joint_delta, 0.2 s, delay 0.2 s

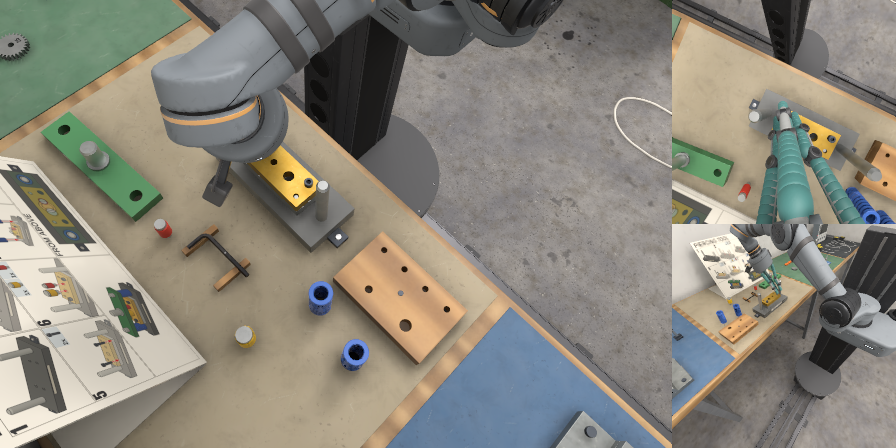R joints 23 73 48 58 -58 117 70, 75 -417 968, -30 38 -88, 41 88 24, 16. Torso joints 716. Base. Camera 405 -645 1564, -24 31 -92, 71 70 5

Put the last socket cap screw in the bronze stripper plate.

R366706462532682326512498
